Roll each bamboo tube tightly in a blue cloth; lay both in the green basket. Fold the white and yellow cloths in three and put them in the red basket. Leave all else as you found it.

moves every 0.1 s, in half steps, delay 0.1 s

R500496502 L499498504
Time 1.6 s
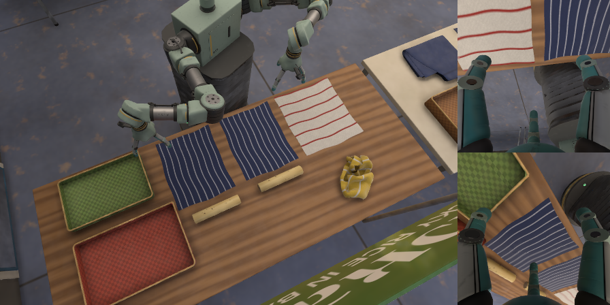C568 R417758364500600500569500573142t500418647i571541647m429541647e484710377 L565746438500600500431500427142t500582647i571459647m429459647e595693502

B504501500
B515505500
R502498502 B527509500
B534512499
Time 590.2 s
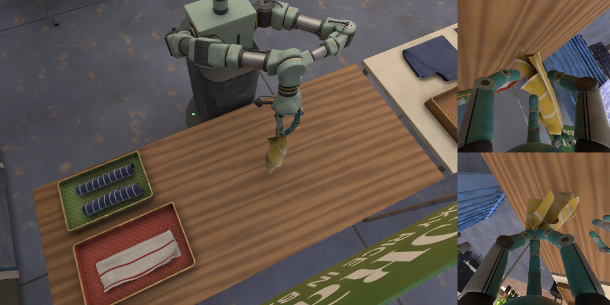C568 R548706350507589456557533575003t500493648i509507647m492507647e482671406 L561750384487559420599500484052t500534646i529483647m470483647e624717474

hold
hold
hold
hold
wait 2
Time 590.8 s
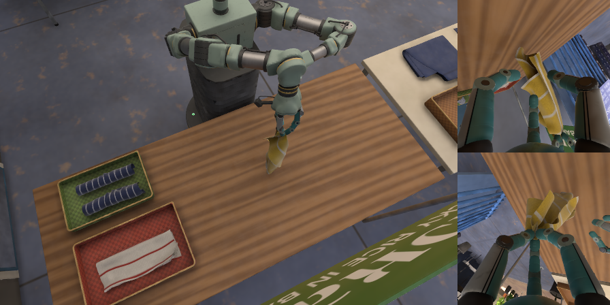C568 R548706350507589456557533575003t500493648i509507647m492507647e482671406 L561750384487559420599500484052t500534646i529483647m470483647e624717474

hold
hold
hold
hold
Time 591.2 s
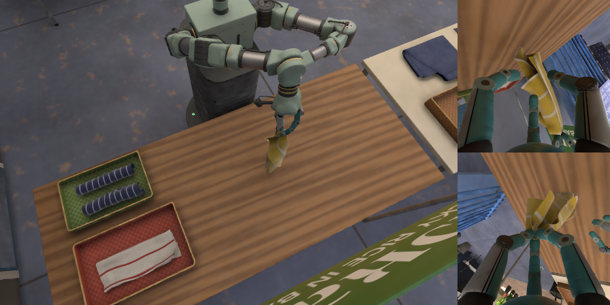C568 R548706350507589456557533575003t500493648i509507647m492507647e482671406 L561750384487559420599500484052t500534646i529483647m470483647e624717474

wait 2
L499502496498500500500
L498508489496500501500
L499518482492500500500
L499522475489500502500
L500528469487498502500
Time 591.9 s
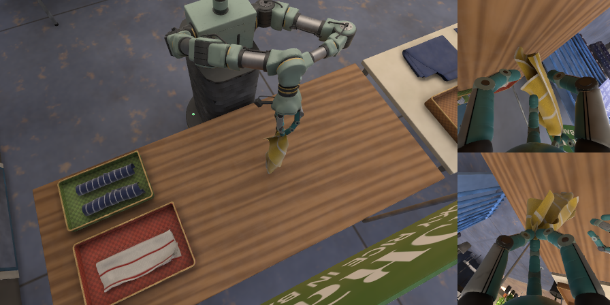C568 R548706350507589456557533575003t500493648i509507647m492507647e482671406 L561751382487557419599500484052t500534646i529483647m470483647e624718474

L498528467487498502500
L497528465487498502500
L495526462489500502500
L493526460492500500500e490532480
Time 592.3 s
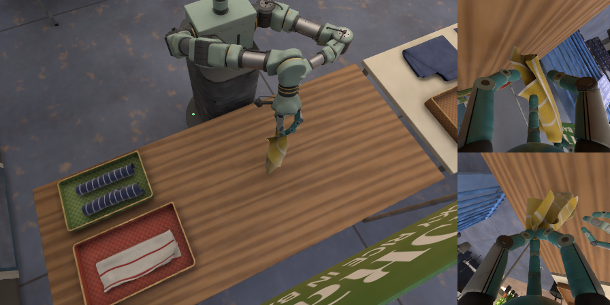C568 R548706350507589456557533575003t500493648i509507647m492507647e482671406 L562756377487552415599500485052t500534646i529483647m470483647e623725472

L493524460
L493524460
L491522460
L491520462
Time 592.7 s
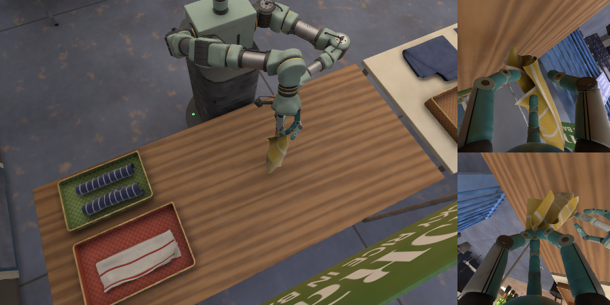C568 R548706350507589456557533575003t500493648i509507647m492507647e482671406 L561760371487549414599500485052t500534646i529483647m470483647e621730469

L490516466
L491512472
L492508478
L494504487
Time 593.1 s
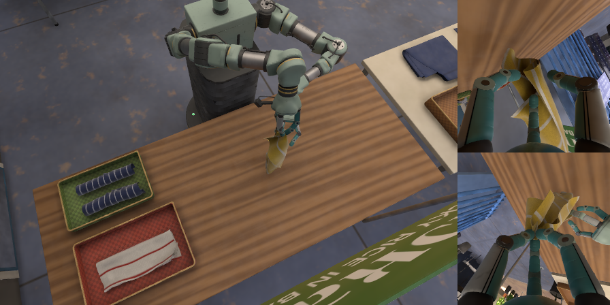C568 R548706350507589456557533575003t500493648i509507647m492507647e482671406 L560763365487549414599500485052t500534646i529483647m470483647e618732464

hold
hold
hold
hold
hold
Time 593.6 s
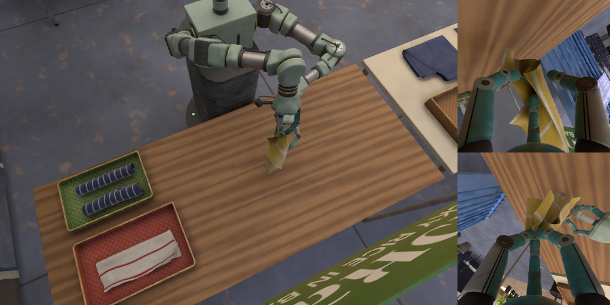C568 R548706350507589456557533575003t500493648i509507647m492507647e482671406 L560764363487549414599500485052t500534646i529483647m470483647e617733463

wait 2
L498498500t500497500i497502500m503502500
Lt500496500i495503500m504503500
L496498497t500496500m504503500
L496498497t500496500i495502500m504502500
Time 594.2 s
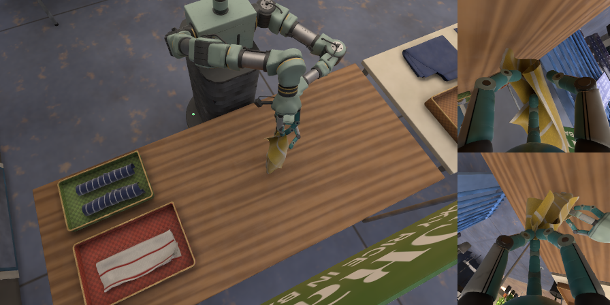C568 R548706350507589456557533575003t500493648i509507647m492507647e482671406 L560765363487549414599500485047t500532646i527485647m472484647e617733463

L497498495t500496500i495502500m505502500
Lt500496500i495503500m504502500
Lt500496500i495503500m504503500
Lt500496500i495503500m504503500
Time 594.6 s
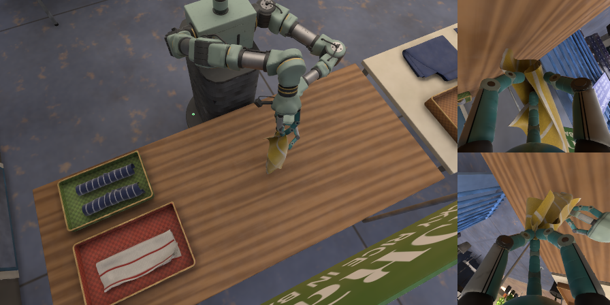C568 R548706350507589456557533575003t500493648i509507647m492507647e482671406 L560765362487549414599500485036t500527646i521487647m478487647e617733463

Lt500496501i495503500m504503500
Lt500496501i495503500m505502500
Lt500495500i495503500m505502500
Lt500494500i495503500m505502500
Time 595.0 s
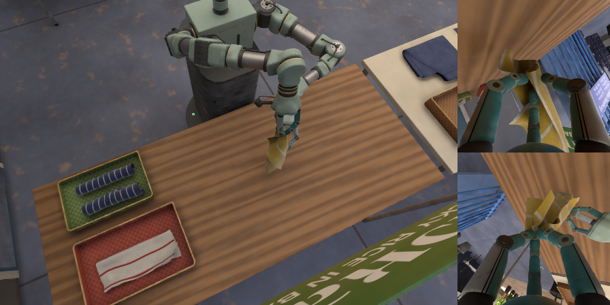C568 R548706350507589456557533575003t500493648i509507647m492507647e482671406 L560765362487549414599500485024t500522647i516491647m482490647e617733463

Lt500494500i495503500m505503500
Lt500495500i495503500m505503500
Lt500494500i495503500m505503500
Lt500494500i494503500m505503500
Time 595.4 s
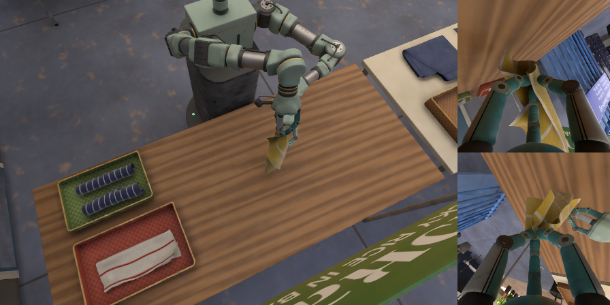C568 R548706350507589456557533575003t500493648i509507647m492507647e482671406 L560765362487549414599500485011t500515647i510494647m488493647e617733463

Lt500494500i494503500m505503500
Lt500493499i494504499m505503499
Lt500492499i493505498m506504499
Lt500497498m506505499
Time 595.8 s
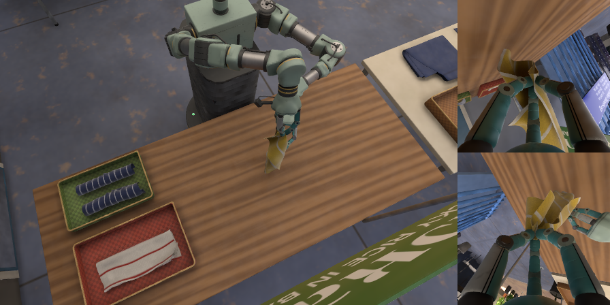C568 R548706350507589456557533575003t500493648i509507647m492507647e482671406 L560765362487549414599500485003t500511648i506495649m492494648e617733463

Lt500493497i492506496m506505497
Lt500485492i484511489m515510490
Lt500478489i477515483m521513484
Lt500476487i474517479m524515481
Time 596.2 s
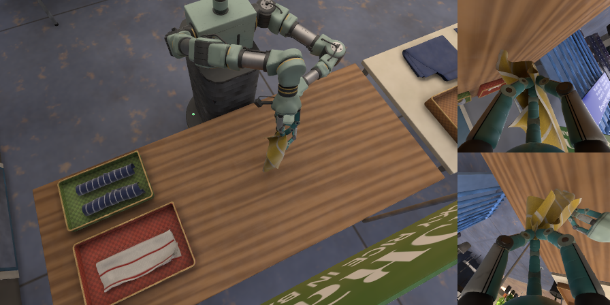C568 R548706350507589456557533575003t500493648i509507647m492507647e482671406 L560765362487549414599500485001t500511649i504495649m494495648e617733463

hold
hold
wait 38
L498498502500502500500
R491500502500496502500 L505496505503504494500
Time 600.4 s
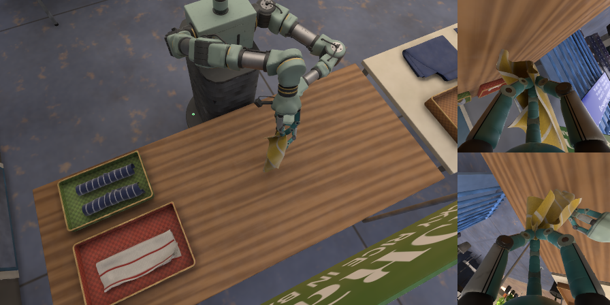C568 R548706350507589456557533575003t500493648i509507647m492507647e482671406 L560765362487549414599500485000t500509648i504495649m494495648e617733463

R488502500499490504500 L517492509506508489500e510466510
R480506498501484506500 L530486514512514482500
R476508497501478506500 L539482520516518479500
R472510497503474507500 L545474521519520473500
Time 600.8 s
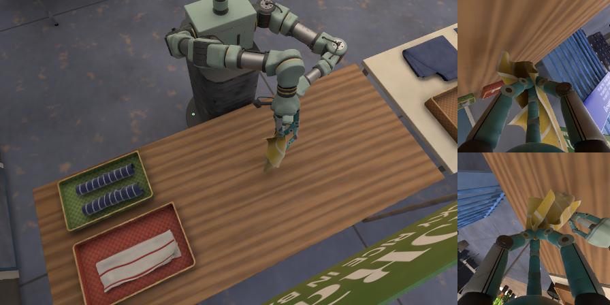C568 R547706350507589456553534577003t500493648i509507647m492507647e481671406 L562764363486551415598496481000t500509648i504495649m494495648e618730464

R471510494500472508500 L547468523522522472500
R469512494500470510500 L549462521522524470500
R469512494500470510500 L547458521524526468500
R469512494502470511500 L545452521524526468500e490412508
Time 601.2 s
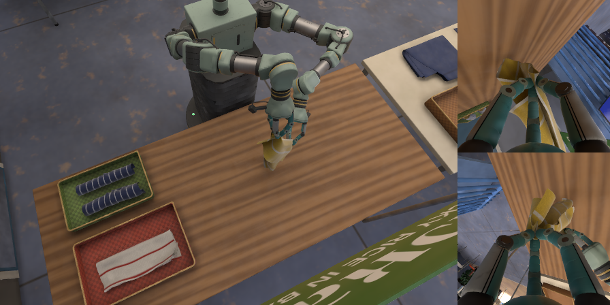C568 R543708349509590458540536584003t500493648i509507647m492507647e475672402 L569761366485562423594484469000t500509648i504495649m494495648e620717468

R469510494502470509500 L541448518524524468500e485414505
R469510494502470509500 L538442515524524468500
R468512496502470509500 L534440515522524468500
R469512494502470511500 L530434512522526468500
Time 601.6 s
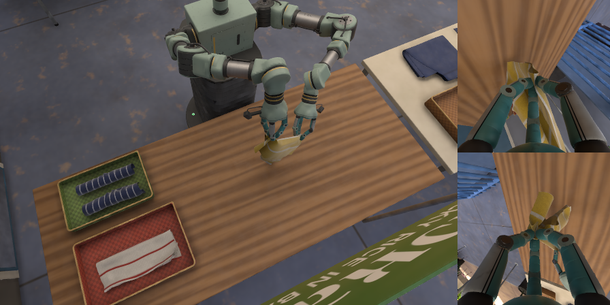C568 R539710348511591460524536590003t500493648i509507647m492507647e469673398 L577754369487574434585474455000t500509648i504495649m494495648e618704470

R469512494500470510500 L526430511522526468500
R469510494500470510500 L523428508524526468500
R469510494500470510500 L517424507524526468500
R469510494502470511500 L511422504524524468500
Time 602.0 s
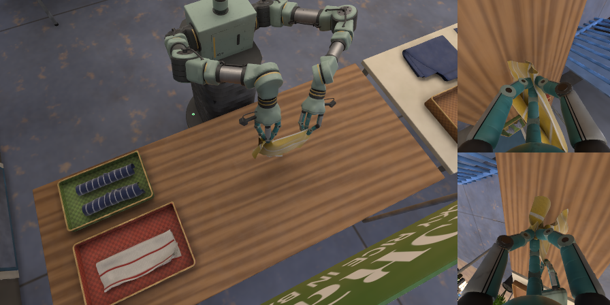C568 R534713347512592463507537593003t500493648i509507647m492507647e463675395 L582744371493583445573467440000t500509648i504495649m494495648e614693469

R469512494502470511500 L508418501522524468500
R469512494502470511500 L502416498522524468500
R469512494500470508500 L498414498522524468500
R472510495500472508500 L495420495522524470500
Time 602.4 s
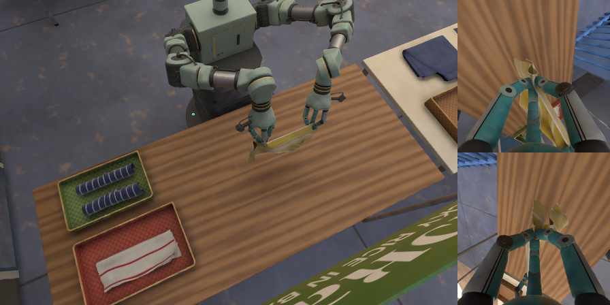C568 R530715346513593466489536593003t500493648i509507647m492507647e459678393 L584732371501590456558464427000t500509648i504495649m494495648e605683465

R474508495500474508500 L493426495520522471500
R478506498501480506500 L491438494517518477500
R484504499501484506500 L493450497512512482500
R490502500 L494468499506508489500
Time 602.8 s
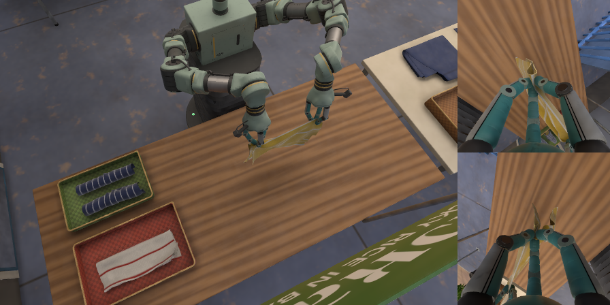C568 R526717345514594468474535590003t500493648i508508647m492507647e455680390 L584721370510593466543465417000t500509648i504495649m494495648e593674459

hold
hold
hold
hold
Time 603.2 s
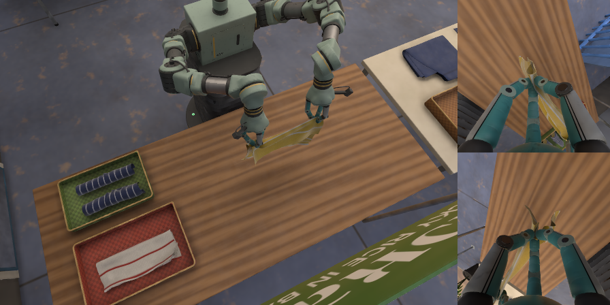C568 R525717344514594469470534589003t500493648i508508647m492507647e454681390 L583717370513594468538466414000t500509648i504495649m494495648e589672458

hold
hold
hold
hold
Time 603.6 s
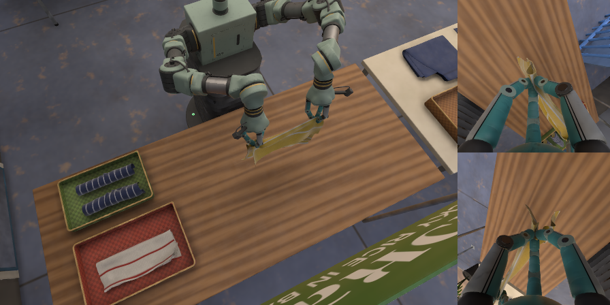C568 R525717344514594469470534589003t500493648i508508647m492507647e454681390 L583717370514594468538465414000t500509648i504495649m494495648e589672458

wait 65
R497498504 L499494504
R495502507501502494500 L498486502503504496500
R490510510502506488500 L494474499504510491500
R487522516504512480500e454516487 L489464496507516485500
R486534520507518473500e440522485 L485456495508520479500
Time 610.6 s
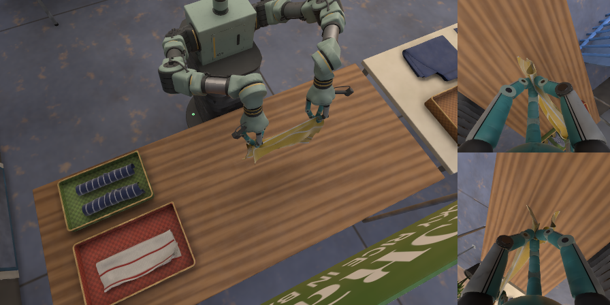C568 R525718345515594469472534590003t500493648i508508647m492506647e453681389 L583716370514594469536466413000t500509648i504495649m494495648e588671457

R489546526508520469500 L481456494511524476500
R494556531509522465500 L483458493511526474500
R502562535509522463500 L481460492511528472500
R509564538509524463500 L483462493511530472500
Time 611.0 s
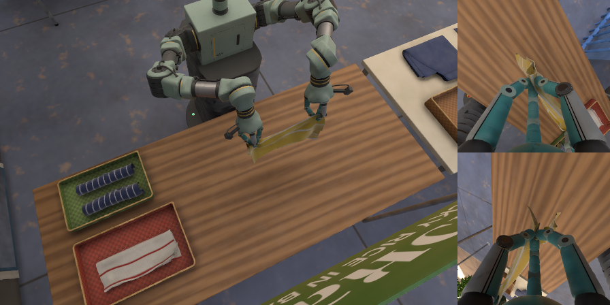C568 R523723347525592470484534592003t500493648i508508647m492506647e442685387 L581711369521594471524467409000t500509648i504495649m494495648e579668454

R515562541509524463500 L483464493511530472500
R520560543509524463500 L483468493511530472500
R526558546509524461500 L483468493511530472500
R532556547509522461500 L483470493511530472500
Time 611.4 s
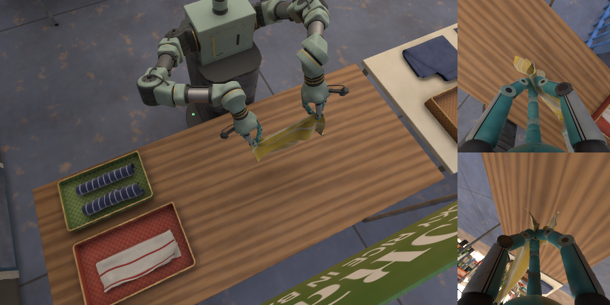C568 R526734353540586470505531595003t500493648i508507646m492506647e433692385 L578704367531591473501471404000t500509648i504495649m494495648e570666451

R538552548509522461500 L483470493511530472500
R544548549509522463500 L483472495511530472500
R550544548511524463500 L483472495511530472500
R556540549511524463500 L485472495511530472500
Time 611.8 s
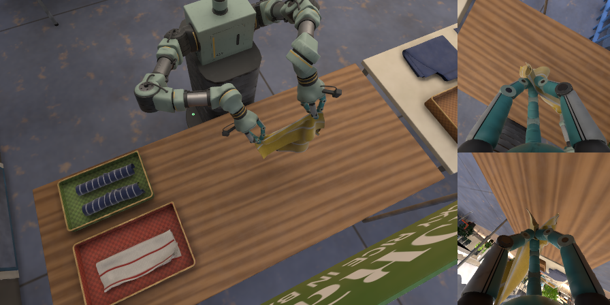C568 R531743360554578468522523595003t500493648i508507646m492506647e430700382 L576700365541587473482479404000t500509648i504495649m494495648e563665449

R562534550509524463500 L485474495511528472500
R566528549509522463500 L485474495511528472500
R565520545509522465500 L485476495511526474500e474508489
R562514540508520469500 L486478497508524477500e481506490
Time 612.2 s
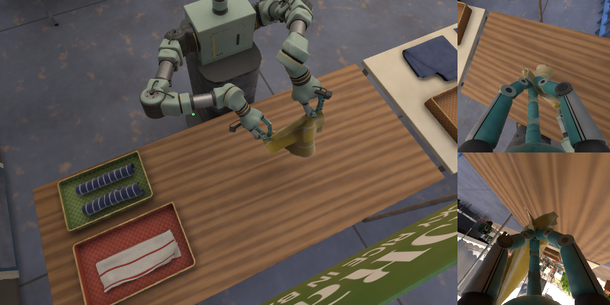C568 R541749367564568464538512592003t500493648i508507646m492506647e433707380 L573696363549582472464489407000t500509648i504495649m494495648e557664448

R553508534505516474500 L490482498508520481500
R541504528504512478500 L494488501507516487500
R527500519503508486500 L496490501504510491500
hold
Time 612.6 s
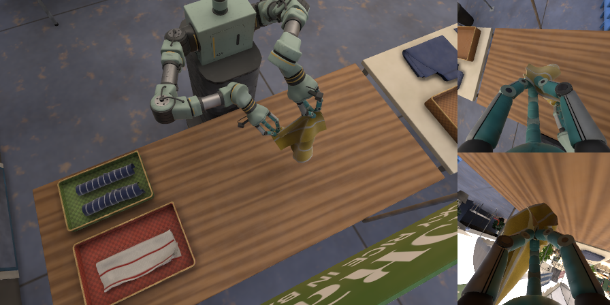C568 R550751372570559460548502588003t500493648i508507646m492506647e441713379 L571693362555578469453499412000t500509648i504495649m494495648e554664448

hold
hold
hold
hold
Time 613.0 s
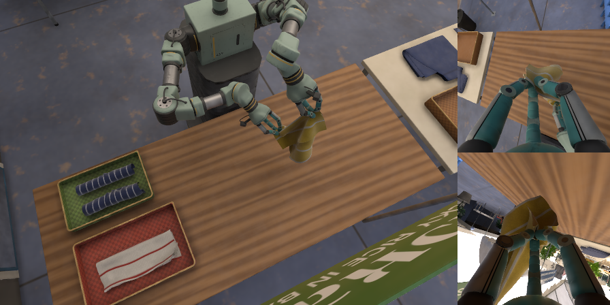C568 R551751373571557459550500587003t500493648i508507646m492506647e442715378 L571693362556577469451500413000t500509648i504495649m494495648e553664448

R501498504i480486485m521486484
R499494506t500510492i489492491m512491490
R494492509t500489498i507502499m493502498
R490488510t500475499i520510501m480510500
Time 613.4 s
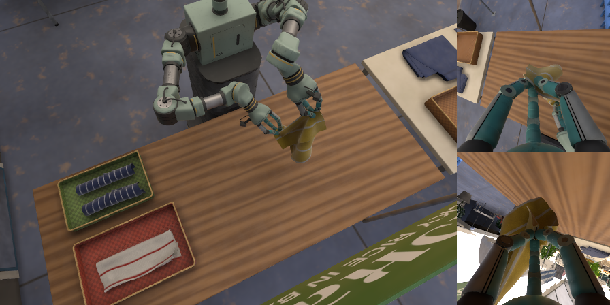C568 R551751373571557459550500587003t500492648i508506646m492506647e442715378 L571693362556577469451500413000t500509648i504495649m494495648e553664448

R486486512t500475500i523512502m478513501
R485482513t500483500i516509501m483510501
R483482513t500494500m493504500
R483482513i502501500
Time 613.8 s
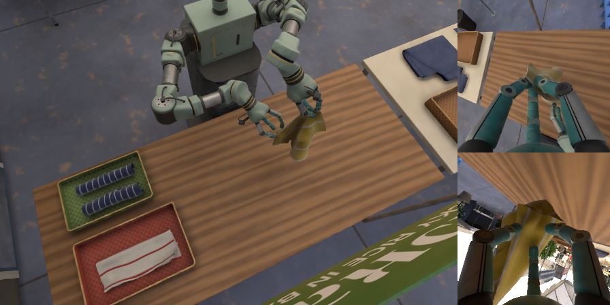C568 R549749375571557459550500587049t500467647i528516647m472516646e440713379 L571693362556577469451500413000t500509648i504495649m494495648e553664448

R483482513
R483482513
R483482513
R483482513
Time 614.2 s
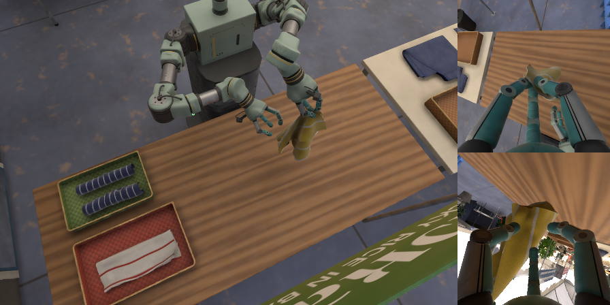C568 R546747376571557459550500587053t500465647i530517647m470517646e438711379 L571693362556577469451500413000t500509648i504495649m494495648e553664448

R483484513
R483484513
R483484513
R486484512
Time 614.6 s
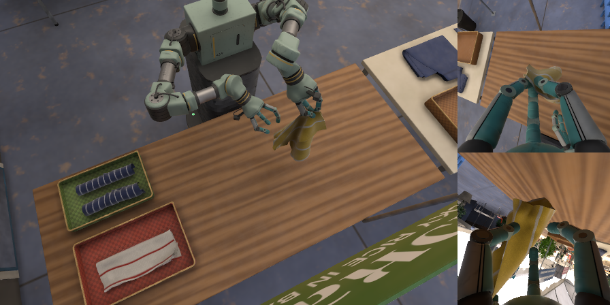C568 R544745378571557459550500587053t500465647i530517647m470517646e436709379 L571693362556577469451500413000t500509648i504495649m494495648e553664448

R488486510
R492490509
hold
hold
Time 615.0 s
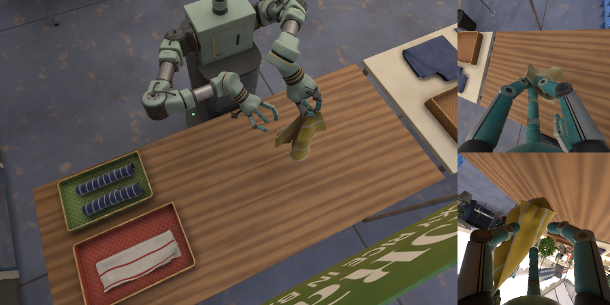C568 R541743379571557459550500587053t500465647i530517647m470517646e434708380 L571693362556577469451500413000t500509648i504495649m494495648e553664448

R499496504
hold
hold
hold
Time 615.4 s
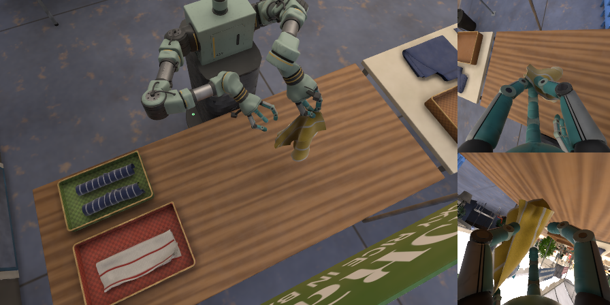C568 R541743379571557459550500587053t500465647i530517647m470517646e434708380 L571693362556577469451500413000t500509648i504495649m494495648e553664448

hold
R505498505
R507498505
hold
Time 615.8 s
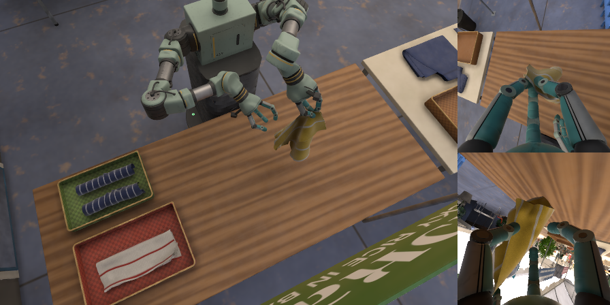C568 R541742379571557459550500587053t500465647i530517647m470517646e434708380 L571693362556577469451500413000t500509648i504495649m494495648e553664448

hold
hold
hold
hold
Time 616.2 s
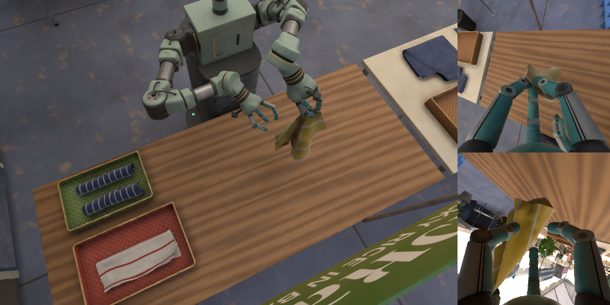C568 R542742380571557459550500587053t500465647i530517647m470517646e434707380 L571693362556577469451500413000t500509648i504495649m494495648e553664448

hold
hold
hold
hold
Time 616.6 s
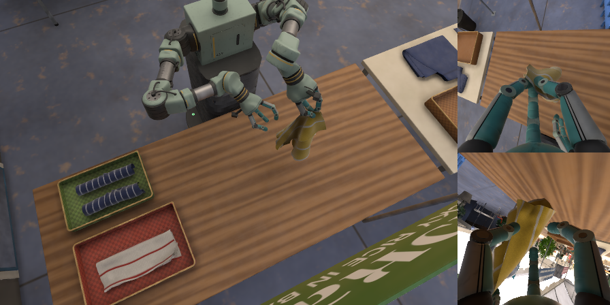C568 R542743380571557459550500587053t500465647i530517647m470517646e434707380 L571693362556577469451500413000t500509648i504495649m494495648e553664448

hold
hold
hold
hold
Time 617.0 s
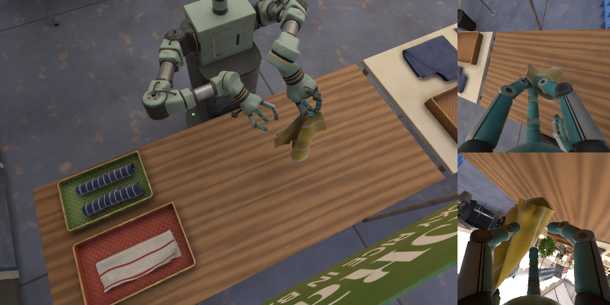C568 R542743380571557459550500587053t500465647i530517647m470517646e434707380 L571693362556577469451500413000t500509648i504495649m494495648e553664448

hold
hold
hold
hold
